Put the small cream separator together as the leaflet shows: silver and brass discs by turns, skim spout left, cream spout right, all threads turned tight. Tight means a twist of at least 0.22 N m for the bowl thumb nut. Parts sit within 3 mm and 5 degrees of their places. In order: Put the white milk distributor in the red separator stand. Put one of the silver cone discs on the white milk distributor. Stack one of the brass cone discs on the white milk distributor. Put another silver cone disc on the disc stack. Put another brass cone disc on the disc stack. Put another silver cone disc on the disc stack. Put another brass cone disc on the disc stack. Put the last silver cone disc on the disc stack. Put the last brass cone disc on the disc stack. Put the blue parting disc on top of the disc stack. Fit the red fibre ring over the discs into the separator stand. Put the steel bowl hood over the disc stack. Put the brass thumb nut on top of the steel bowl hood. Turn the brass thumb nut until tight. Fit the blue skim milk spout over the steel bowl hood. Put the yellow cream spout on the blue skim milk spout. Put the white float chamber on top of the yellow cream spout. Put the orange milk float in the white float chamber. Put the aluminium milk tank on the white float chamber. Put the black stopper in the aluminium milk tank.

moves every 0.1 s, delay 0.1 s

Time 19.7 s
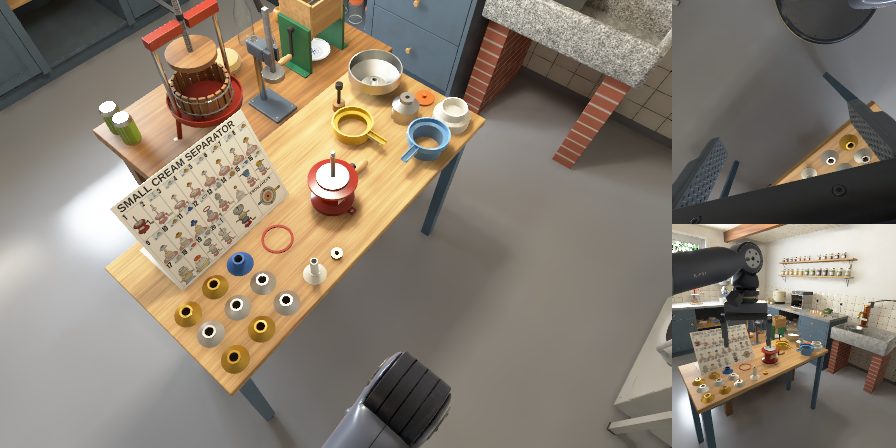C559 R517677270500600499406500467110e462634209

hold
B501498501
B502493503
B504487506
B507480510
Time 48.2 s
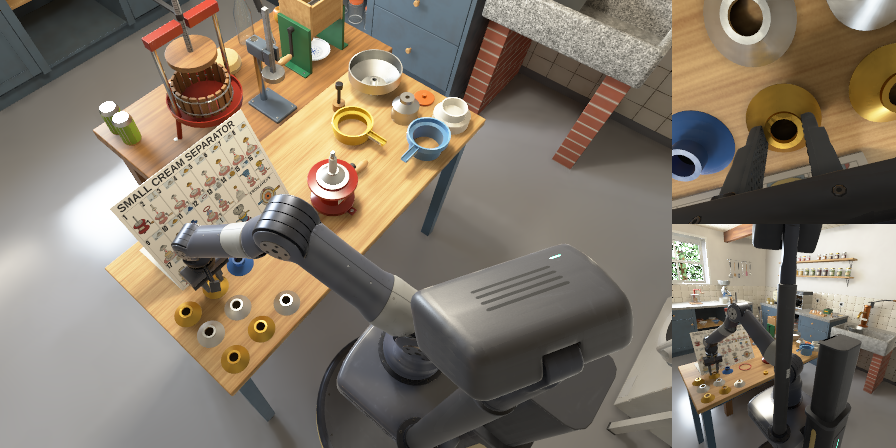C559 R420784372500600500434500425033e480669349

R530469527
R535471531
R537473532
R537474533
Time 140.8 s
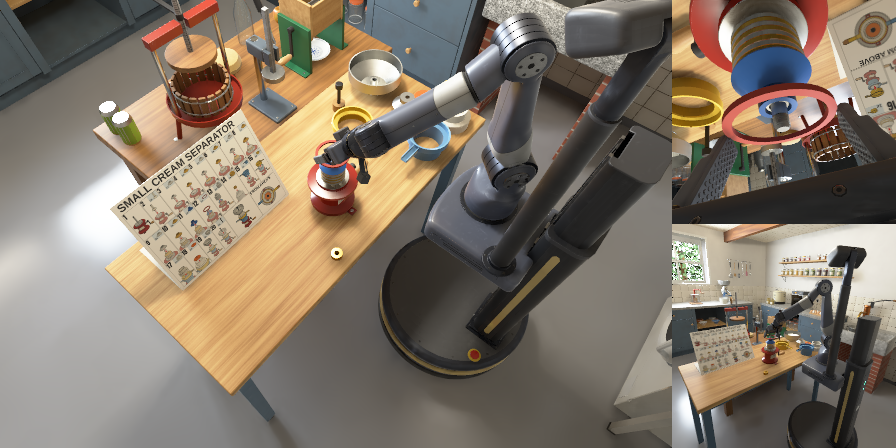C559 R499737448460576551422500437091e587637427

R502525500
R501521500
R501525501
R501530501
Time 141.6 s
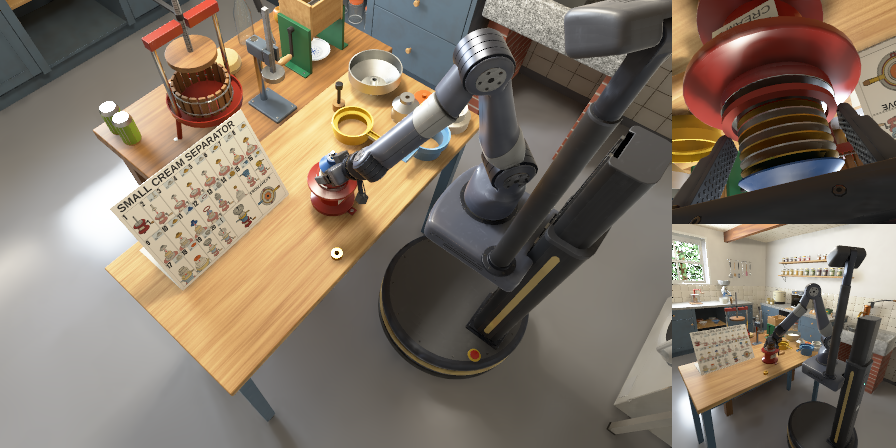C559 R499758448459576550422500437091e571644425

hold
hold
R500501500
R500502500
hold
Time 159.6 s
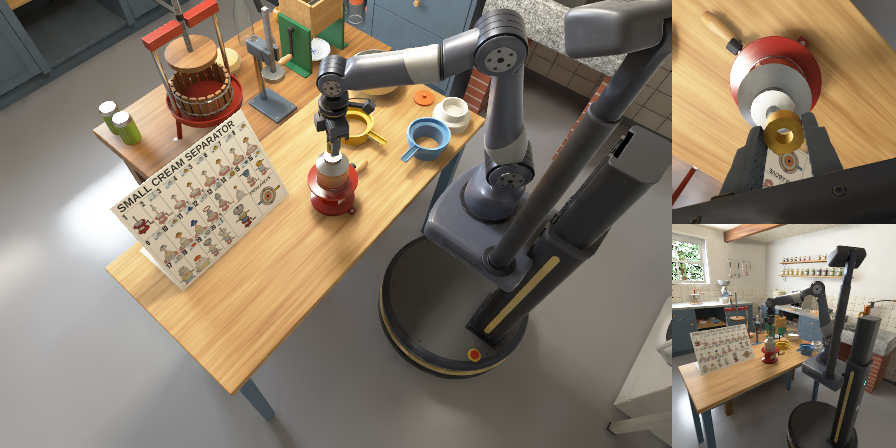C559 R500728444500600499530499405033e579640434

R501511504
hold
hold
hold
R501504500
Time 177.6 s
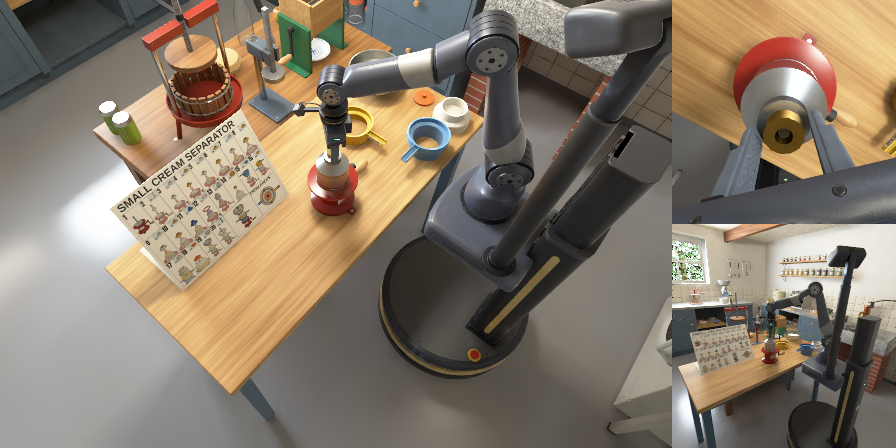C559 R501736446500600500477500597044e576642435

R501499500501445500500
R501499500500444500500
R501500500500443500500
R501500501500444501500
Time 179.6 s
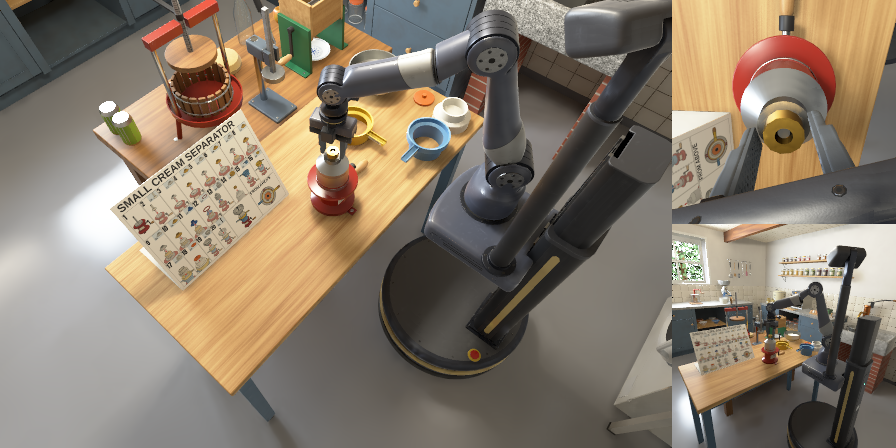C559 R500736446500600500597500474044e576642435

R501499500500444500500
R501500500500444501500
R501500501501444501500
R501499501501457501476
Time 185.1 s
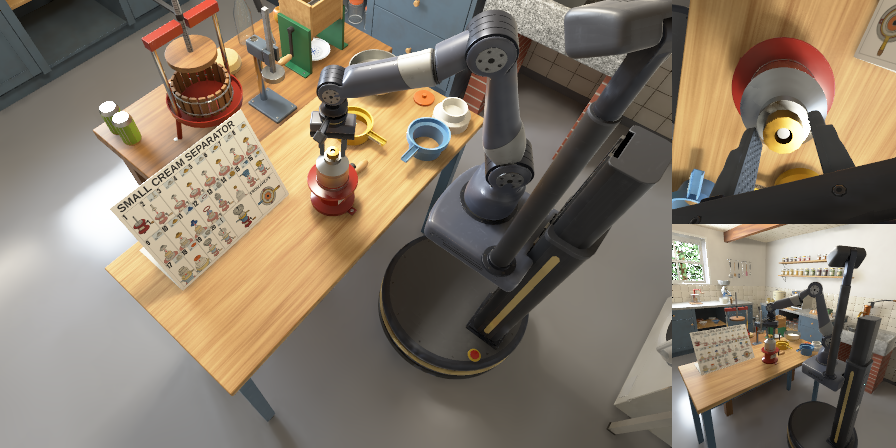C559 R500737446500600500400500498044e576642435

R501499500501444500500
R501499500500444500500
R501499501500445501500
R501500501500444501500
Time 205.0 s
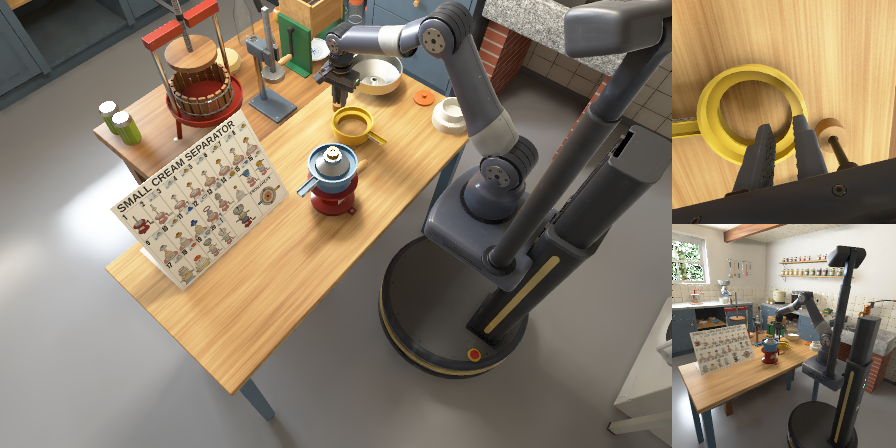C559 R506760518500600499417500555019e563660470

R500521516500512500500
R500523509500506501500
R500515503
R501504500
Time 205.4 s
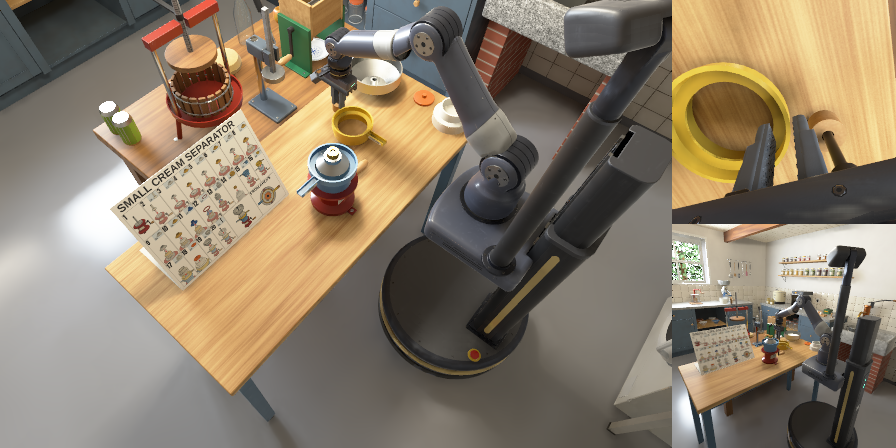C559 R505769524500600499426500567019e559667477

hold
R501499500
R501502500
R500513500
R500523500500499500500
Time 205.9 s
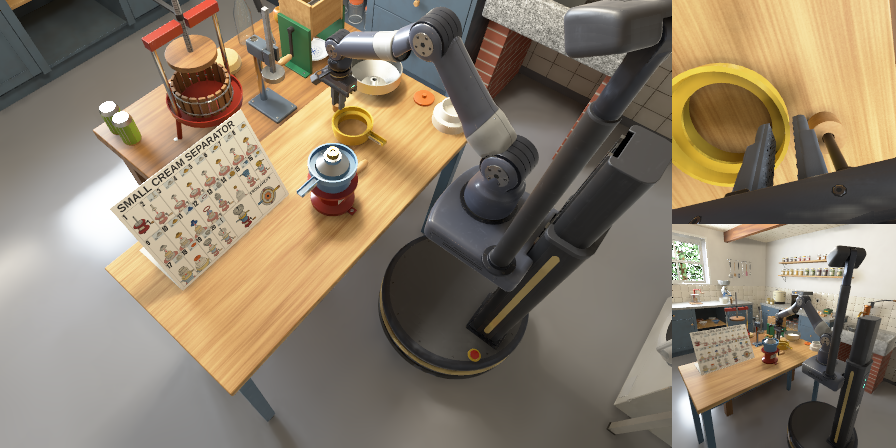C559 R505770525499600500426500567019e559668477

R500522499
R500514499500499500500
R501506500
R501502500
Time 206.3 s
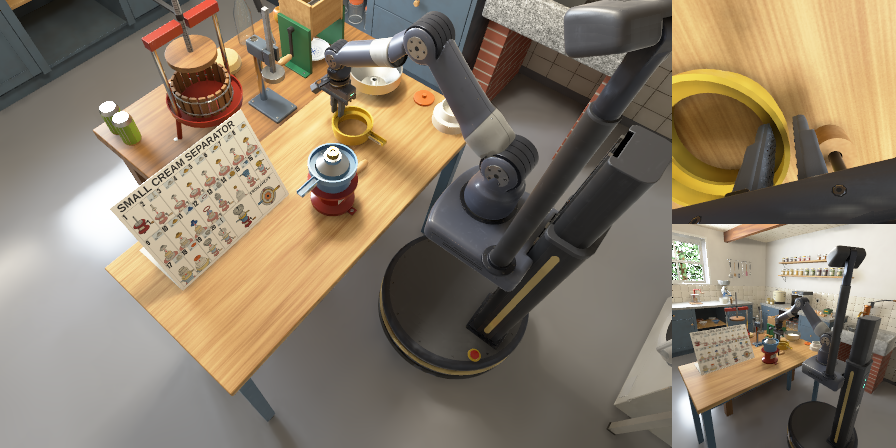C559 R505779524500600500425500566019e556672479

hold
R501499499500500500481
hold
R501499500
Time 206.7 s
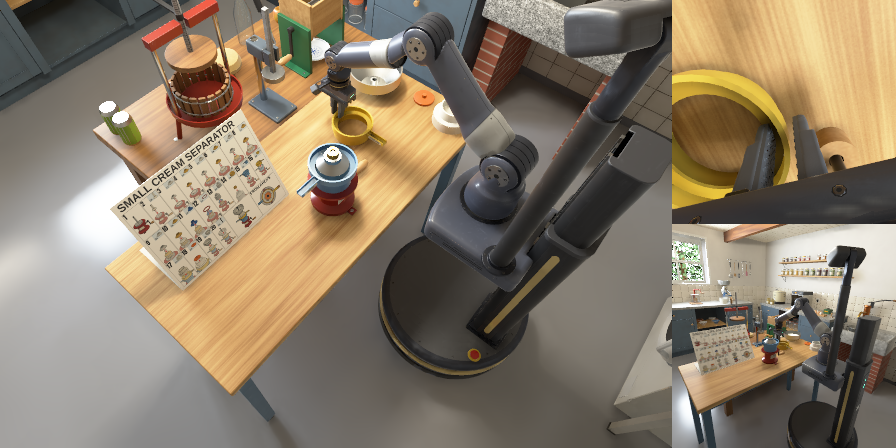C559 R505780525500600500425500566017e556672479

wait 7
R501499499
hold
hold
R501484499
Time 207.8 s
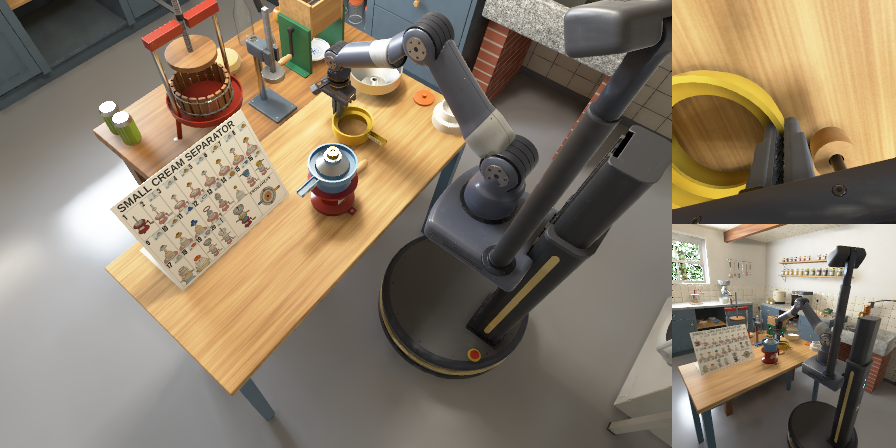C559 R505780524500600500425500566004e556672479

R500467498
R500454495500498500500
R499448491500495500500
R498448483500491500500
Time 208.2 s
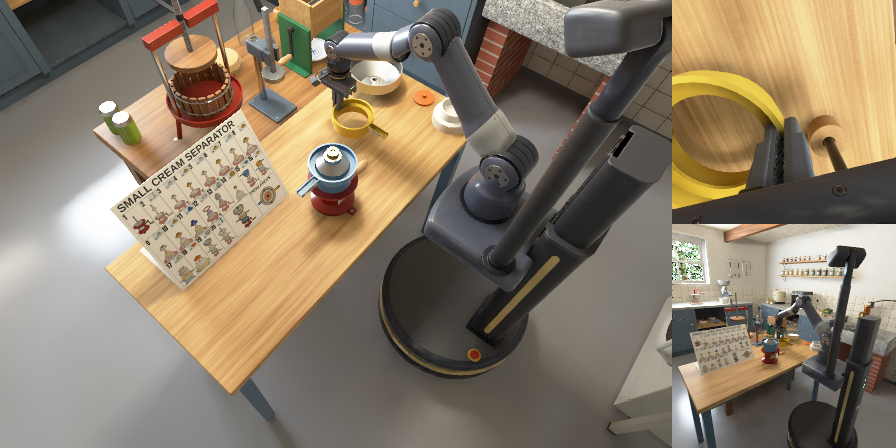C559 R504768523500600500424500565004e559666476

R496451475500488500500
R495458468500485499500
R495464464500483499500
R495472462499481500500
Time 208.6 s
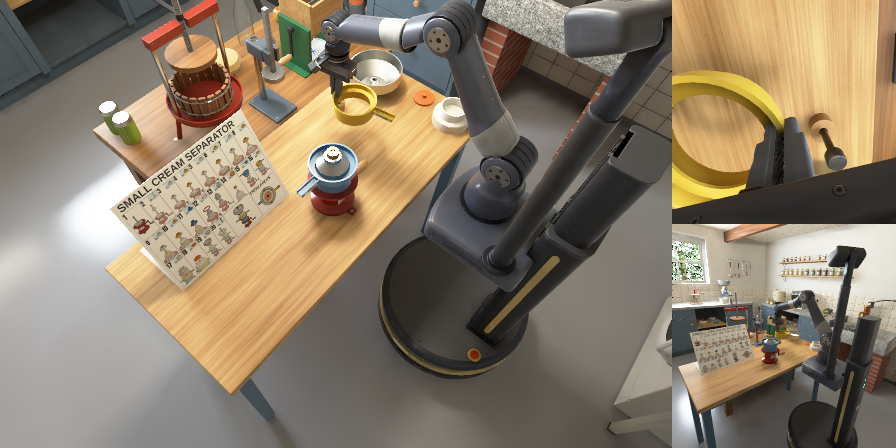C559 R503747513500600500414500551004e565656466

R495478461499481500500
R495482462499482500500
R495483462500482500500
R495483462500481500500
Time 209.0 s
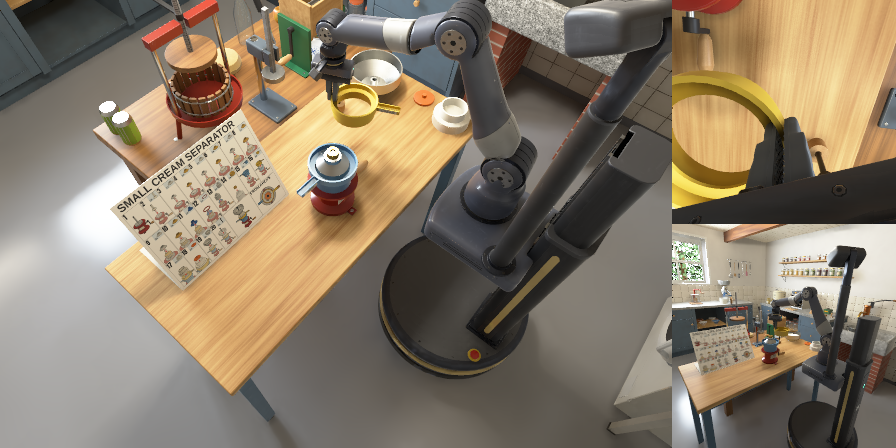C559 R500737499500600500404500528004e568650456

R494483461499481500500
R494484462499482500500
R495484462500482500500
R495484462500481500500
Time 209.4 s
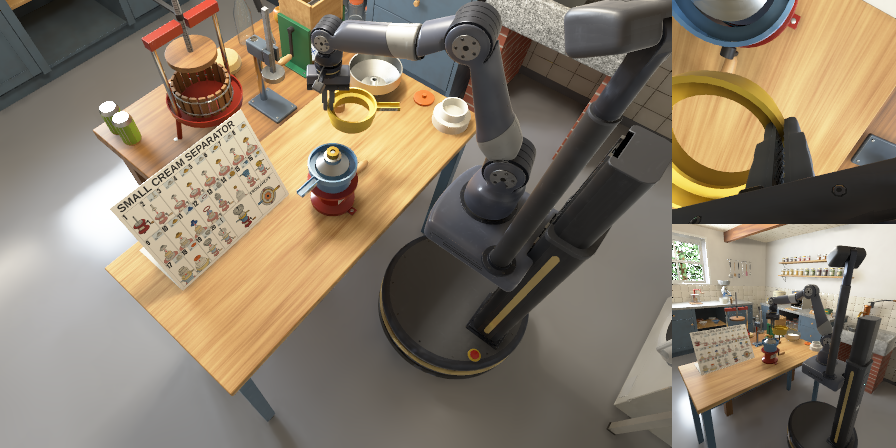C559 R497729480500600500400500496004e571646448

R495484462499481500500
R495484463499482500500
R494483462500481500500
R495484462500481500500
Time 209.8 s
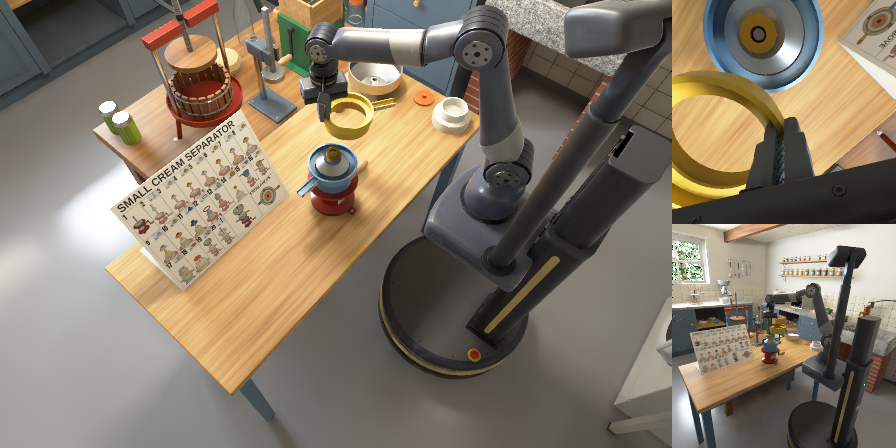C559 R494723463500600499405500468004e573643441

R495484462500481500500
R495484462499481500500
R494485463499482500500
R495493466500484500500
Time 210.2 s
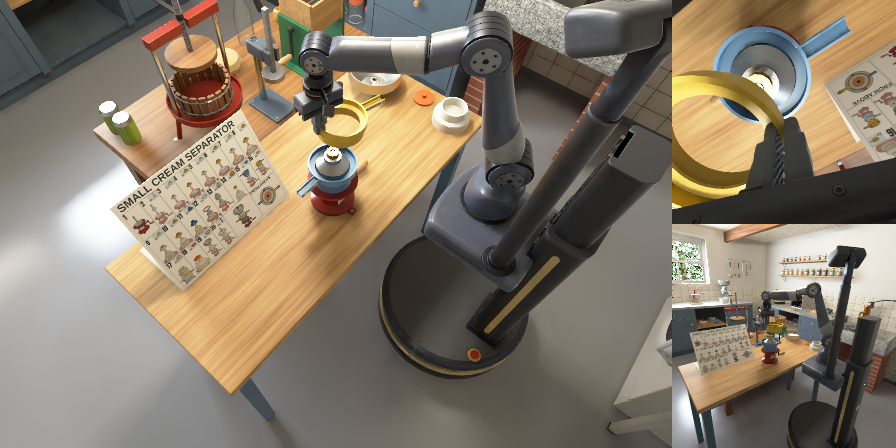C559 R492716446501600500419500442004e573643435

R497503472500486500500
R499515483500491500500
R500522492
R500515498500499500500
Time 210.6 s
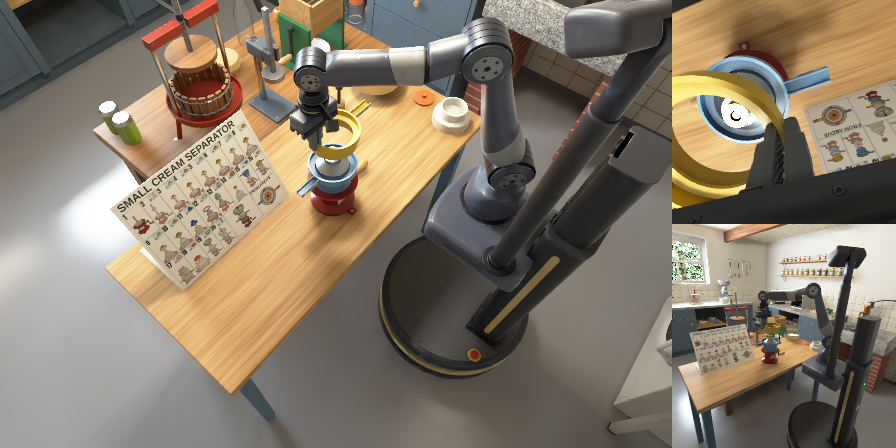C559 R490716435501600500432500427004e572643431

hold
hold
R502499501
R502501501
R501512502500501500500
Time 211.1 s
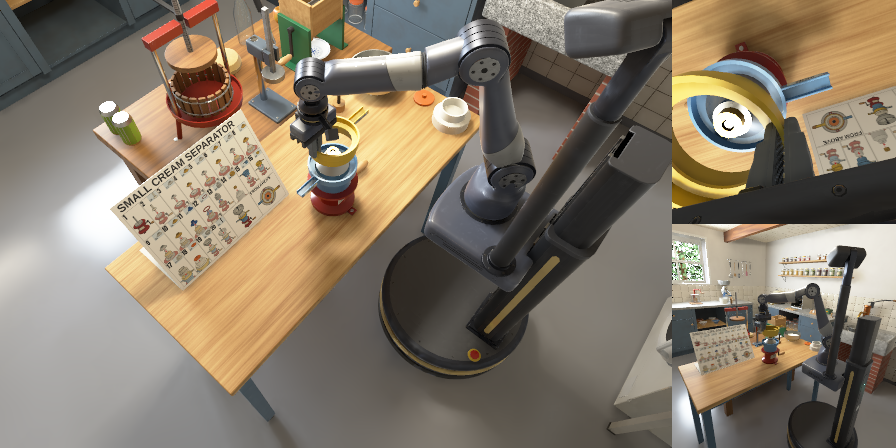C559 R489721433501600500433500426004e571644431

R501524503
R501531503
R501531501
R501523500
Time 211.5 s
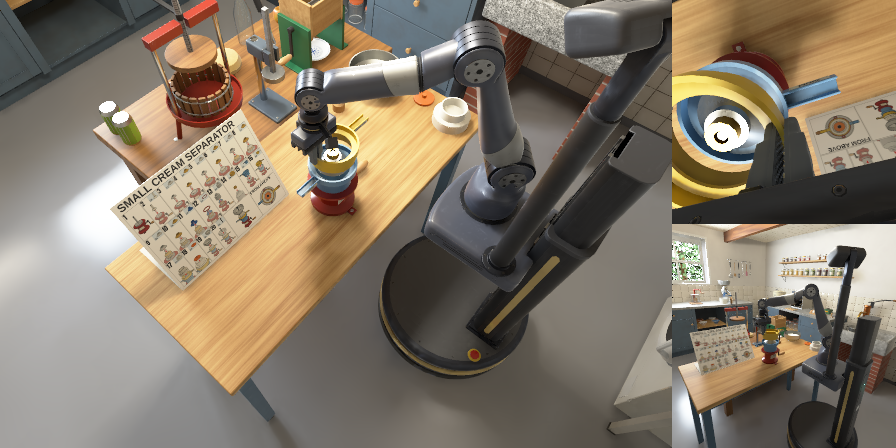C559 R489731434501600500432500426004e568645431

R502516500
R502510501
R501508501
R501505501
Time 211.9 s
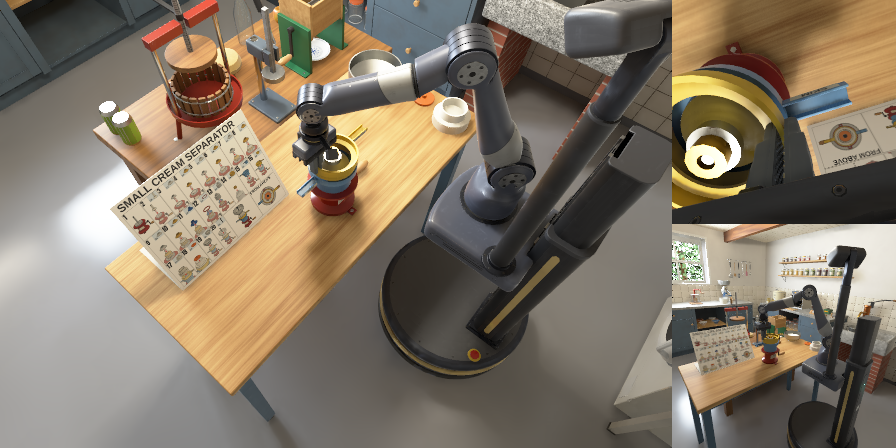C559 R489738434501600500432500426004e566646431

R501501500500500500510
R501499500500500500508
hold
hold
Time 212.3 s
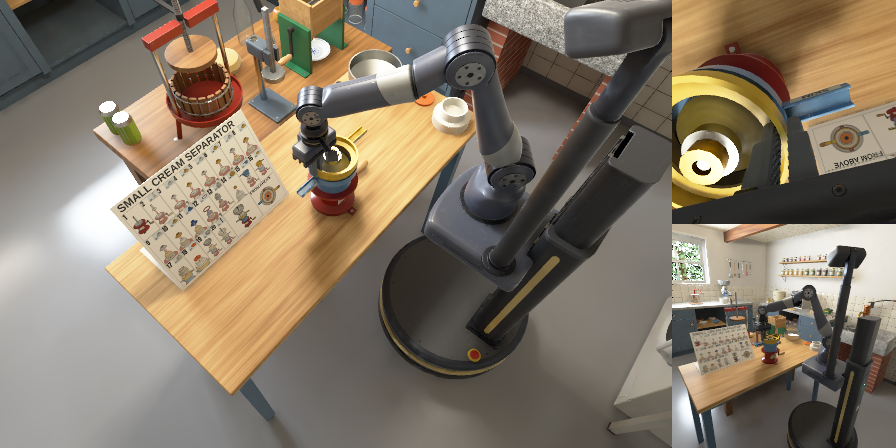C559 R489740434501600500433501426013e565647431

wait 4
R502499501
R502499502
hold
hold
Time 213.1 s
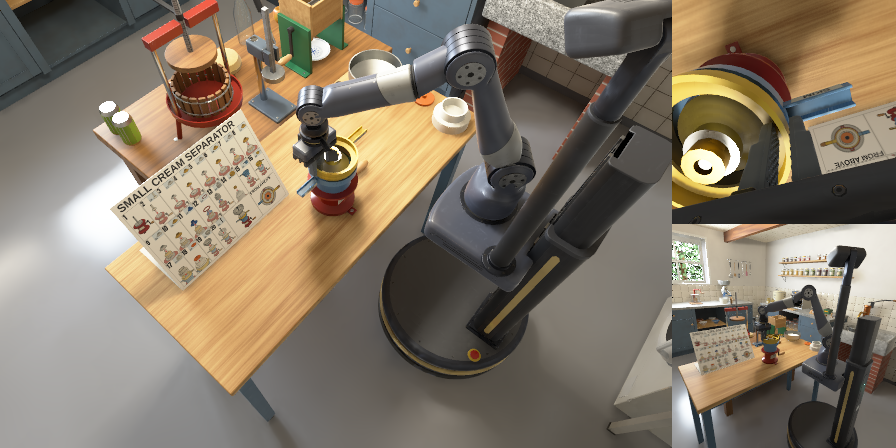C559 R489740434501600500432501426012e565647432

hold
R502484501
R504469502500500500540
R512464509500500500540
R521468517500500500540
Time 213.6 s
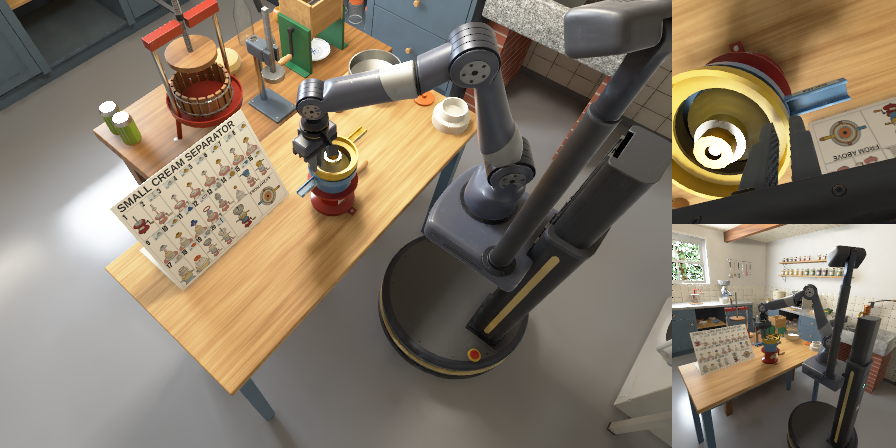C559 R490736435501600500432501426012e568645432

R531479525500500500540
R539493530500500500540
R542504533500500500540
R541510533500500500540
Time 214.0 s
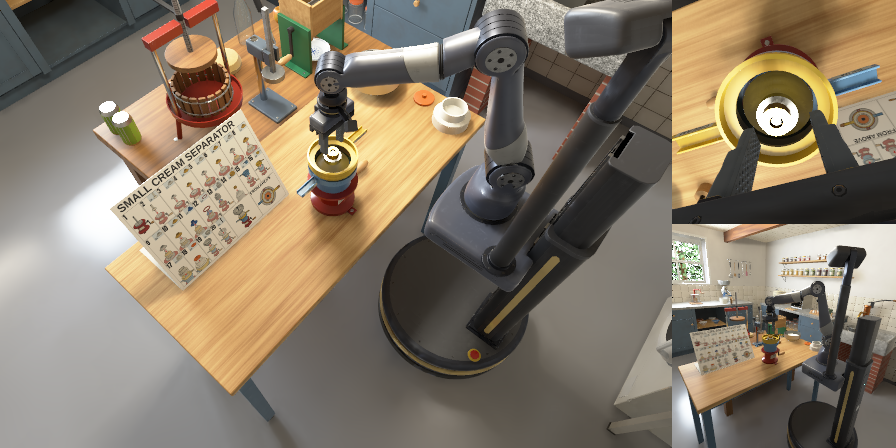C559 R502725445501600500432500426051e581639434

R541513533500500500540
R540513532501500500538
R541513533
R541512533
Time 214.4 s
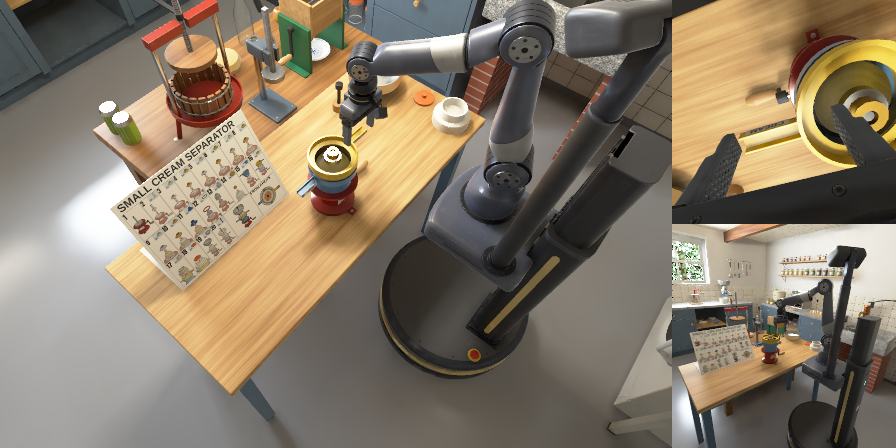C559 R520730459500600499433500426087e592636436

R541512533
R541513533
R540513532500499500500
R541513533
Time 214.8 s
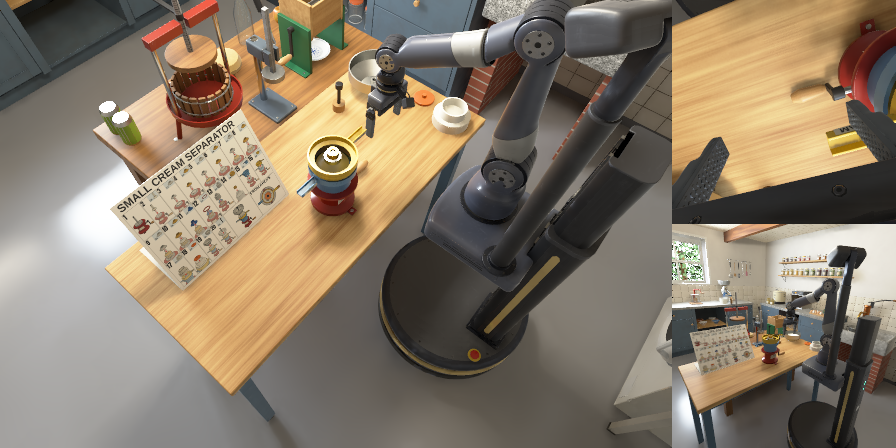C559 R538736473500600499433500426107e600635436

R541513533501500500500
R540513533
R541513533
R541513534
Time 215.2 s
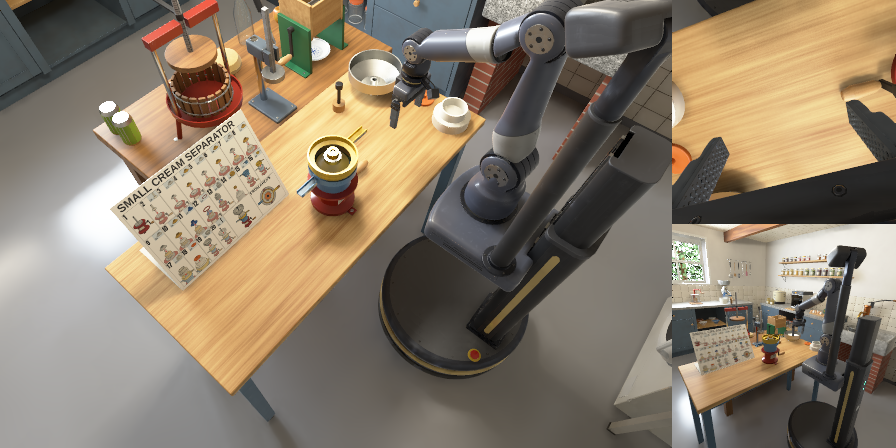C559 R556742487500600499433499426107e603635438

R540513533
R540513533501499499500
R540513534
R540513533
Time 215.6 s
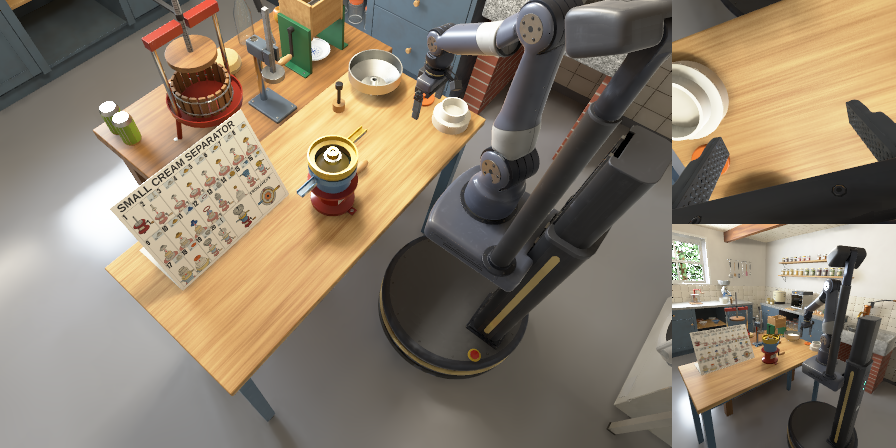C559 R574748501500600499434499425107e604636445

R541514533501500500500
R541514534
R539517533
R535521529
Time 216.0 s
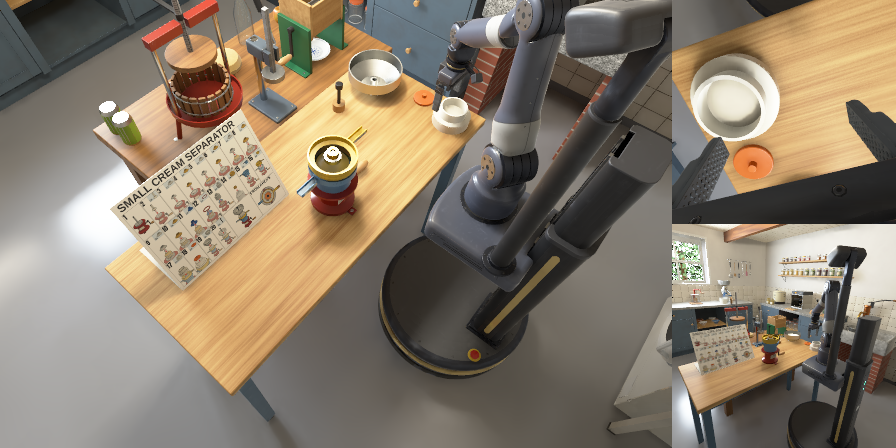C559 R591754516499600499434499425107e606638456

R523524520
R511523510
R504515504
hold
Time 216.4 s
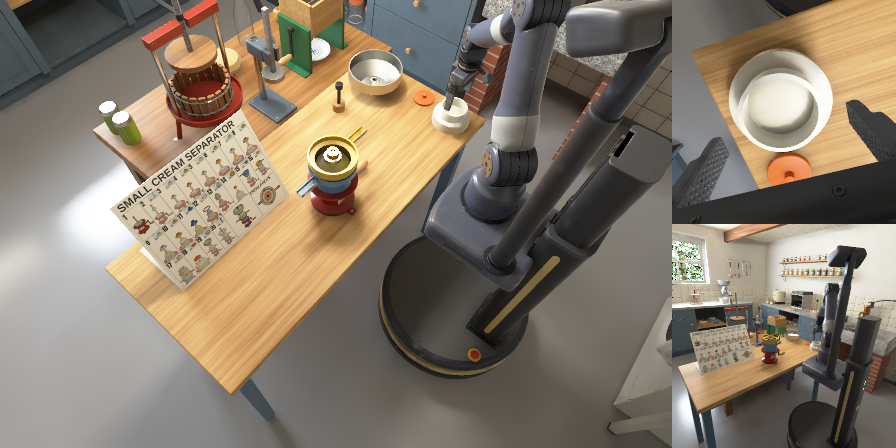C559 R602763524499600499434499425107e608643468

R500500500
hold
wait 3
R499500499
hold
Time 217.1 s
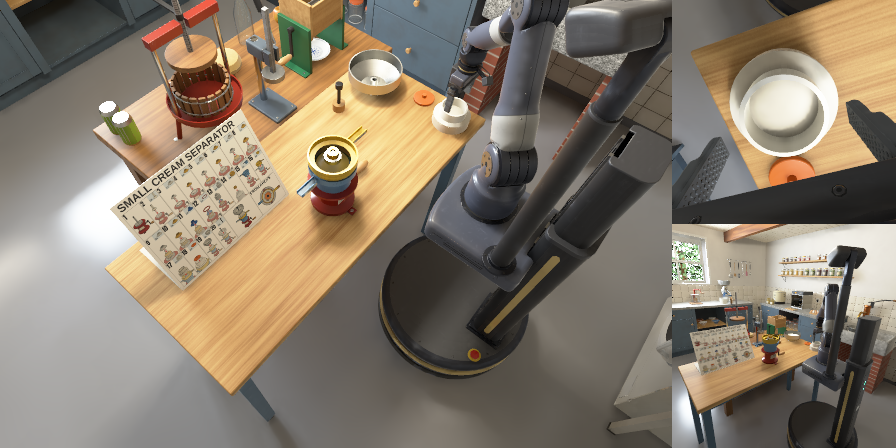C559 R602765525500600500434500425107e608643470

hold
hold
R499509501
R499519502
R500524501
